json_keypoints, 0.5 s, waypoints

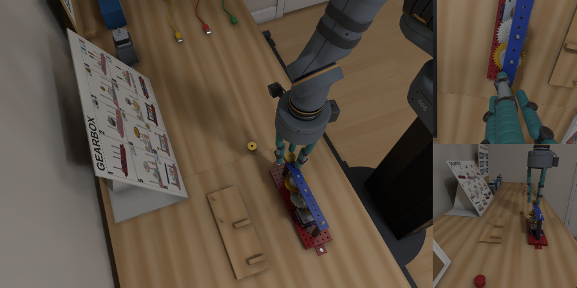R 411 -69 115, 0 1 -100, 58 81 1, 35. Base. Camera 666 251 868, -12 -48 -87, -95 32 -5
{"arm": {"points": [410.6, -69.5, 234.7, 395.0, -91.0, 114.4, 427.1, -46.0, 114.9]}, "base": [0.0, 0.0, 0.000]}

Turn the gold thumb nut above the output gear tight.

{"arm": {"points": [410.3, -69.6, 234.8, 405.1, -76.9, 114.7, 416.8, -60.4, 114.9]}, "base": [0.0, -0.1, 0.000]}
